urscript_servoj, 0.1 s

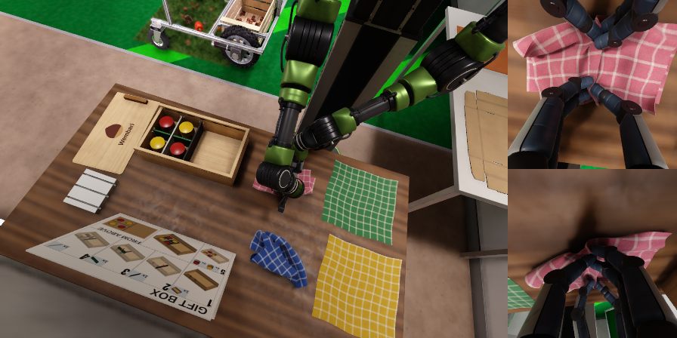R joints -6 19 42 38 -76 84, 457 -120 22, -25 -8 -97, 6 -100 7, 0, tips 0 -4 146, 12 7 147, -12 2 146. L joints -51 6 60 20 -29 124, 380 -123 22, 28 8 -96, 6 -100 -6, 0, tips 0 5 146, 12 -7 147, -12 -8 147. Torso joints 842. Base. Camera 777 -179 813, -41 -8 -91, -34 94 7
servoj([-0.1124, 0.3264, 0.7405, 0.6673, -1.3281, 1.4738]) # right
rq_move(255) # right
set_thumb([0.000, -0.004, 0.146]) # right
set_index([0.012, 0.007, 0.147]) # right
set_middle([-0.012, 0.002, 0.146]) # right
servoj([-0.8971, 0.0977, 1.0517, 0.3467, -0.5048, 2.1637]) # left
rq_move(255) # left
set_thumb([0.000, 0.005, 0.146]) # left
set_index([0.012, -0.007, 0.147]) # left
set_middle([-0.012, -0.008, 0.147]) # left
set_torso([0.842])
set_base([0.000, 0.000, 0.0000])

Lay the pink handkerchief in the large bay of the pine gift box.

servoj([-0.1151, 0.2972, 0.8217, 0.6580, -1.3612, 1.5056]) # right
set_thumb([0.000, 0.012, 0.138]) # right
set_index([0.012, -0.006, 0.142]) # right
set_middle([-0.012, -0.007, 0.142]) # right
servoj([-0.8988, 0.0773, 1.1091, 0.3245, -0.5395, 2.1913]) # left
rq_move(254) # left
set_thumb([0.000, -0.013, 0.137]) # left
set_index([0.012, 0.007, 0.141]) # left
set_middle([-0.012, 0.004, 0.142]) # left
set_base([0.000, 0.000, 0.0002])
